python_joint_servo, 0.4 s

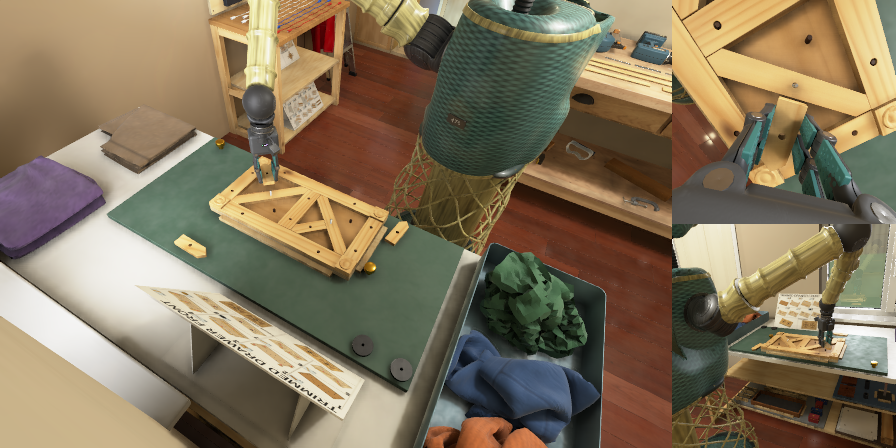R joints 138 48 18 118 -72 -45 -17, 640 -352 88, 5 7 -100, 87 -50 1, 33. Torso joints 614. Base. Camera 1118 339 825, -50 -41 -76, -69 72 7
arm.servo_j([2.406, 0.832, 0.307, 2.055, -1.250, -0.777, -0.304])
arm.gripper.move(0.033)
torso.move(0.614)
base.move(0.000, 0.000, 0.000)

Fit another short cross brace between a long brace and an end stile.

arm.servo_j([2.376, 0.821, 0.296, 2.052, -1.271, -0.741, -0.289])
arm.gripper.move(0.000)
